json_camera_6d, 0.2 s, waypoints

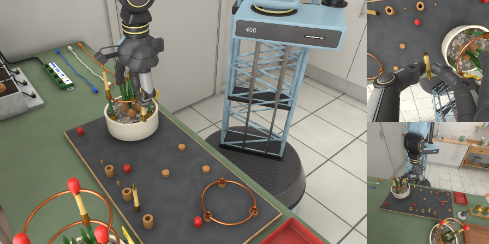R -110 -69 820, -2 76 65, -45 -58 67, 3, tips 0 -14 175, 30 101 174, 0 12 178, -30 96 176. Camera 684, -1 -78 -62
{"arm": {"position": [-0.110, -0.069, 0.820], "rotation": [-0.891, 0.284, -0.354, -0.453, -0.583, 0.674], "gripper": 0.003, "thumb": [0.000, -0.014, 0.175], "index": [0.030, 0.101, 0.174], "middle": [0.000, 0.012, 0.178], "ring": [-0.030, 0.096, 0.176]}}

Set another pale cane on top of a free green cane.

{"arm": {"position": [-0.095, -0.154, 0.842], "rotation": [-0.888, 0.292, -0.354, -0.459, -0.587, 0.667], "gripper": 0.000, "thumb": [0.000, 0.003, 0.166], "index": [0.030, 0.095, 0.176], "middle": [0.000, -0.016, 0.163], "ring": [-0.030, 0.094, 0.177]}}
